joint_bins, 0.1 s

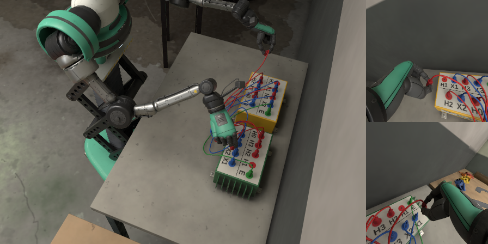R joints 41 12 -24 87 -18 -91 78, 634 -233 238, 37 1 -93, 49 -85 19, 2, tips 15 34 124, 17 57 126, 6 45 63, -10 43 56, -22 42 51. L joints 44 39 -31 89 28 -69 63, 640 269 236, 26 -28 -92, -85 -52 -8, 2, tips 15 -36 123, 16 -59 125, 7 -45 63, -10 -43 56, -22 -42 51. Torso joints 351. Base. Camera 667 -858 1209, -19 54 -82, 94 35 1

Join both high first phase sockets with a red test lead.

139 126 120 105 133 140 151 0 128 128 128 128 128 128 128 128 128 128 128 128 128 128 128 133 116 129 106 126 143 131 0 128 128 128 128 128 128 128 128 128 128 128 128 128 128 128 128 128 128 128
